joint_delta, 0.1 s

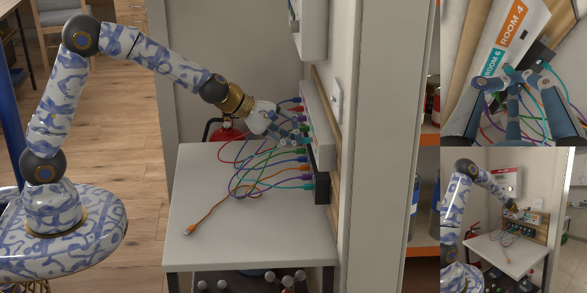R joints -21 21 -14 105 113 -4 75, 690 76 1073, 81 1 -59, -59 -2 -81, 0, tips 0 -3 143, 7 4 145, -9 4 145. Torso joints 514. Base. Camera 553 -1216 1763, -4 88 -48, 100 1 -6

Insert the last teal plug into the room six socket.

R560512569473526481458500t500503499i490494494m511495495 B500500500
